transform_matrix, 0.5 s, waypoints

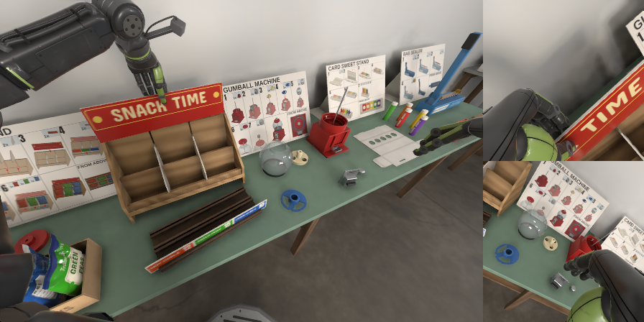R 378 -322 337, 0 1 -100, 89 46 0, 96, tips 15 -12 123, 21 106 124, 4 106 125, -13 107 122, -28 104 102. L 578 322 321, -10 -9 -99, -88 -46 13, 0, tips 15 -39 124, 22 -55 124, 5 -52 122, -12 -50 118, -26 -53 107. Base. Head 9 45. Camera 103 13 582, 70 11 -71, 16 -99 0
right matrix: -0.455 0.890 -0.003 0.378 0.890 0.455 0.013 -0.322 0.013 0.004 -1.000 0.337; gripper: 0.096; thumb: 0.015 -0.012 0.123; index: 0.021 0.106 0.124; middle: 0.004 0.106 0.125; ring: -0.013 0.107 0.122; little: -0.028 0.104 0.102
left matrix: 0.465 -0.879 -0.104 0.578 -0.885 -0.458 -0.088 0.322 0.030 0.133 -0.991 0.321; gripper: 0.000; thumb: 0.015 -0.039 0.124; index: 0.022 -0.055 0.124; middle: 0.005 -0.052 0.122; ring: -0.012 -0.050 0.118; little: -0.026 -0.053 0.107
base: 0.000 0.000 0.000
head: 0.158 0.787

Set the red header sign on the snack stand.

right matrix: -0.455 0.890 -0.003 0.378 0.890 0.455 0.015 -0.323 0.015 0.004 -1.000 0.337
left matrix: 0.445 -0.886 -0.131 0.621 -0.894 -0.433 -0.114 0.356 0.045 0.168 -0.985 0.326; thumb: 0.015 -0.052 0.119; index: 0.022 -0.052 0.123; middle: 0.005 -0.047 0.119; ring: -0.011 -0.050 0.118; little: -0.026 -0.054 0.107
